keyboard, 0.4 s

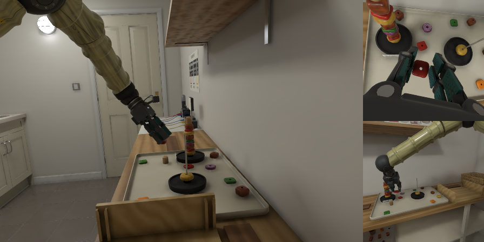R -84 207 870, 60 79 -11, -19 0 -98, 35. Camera 343, -1 17 98, 100 5 0

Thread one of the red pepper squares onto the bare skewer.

> d22 r41 s77 q9 x2
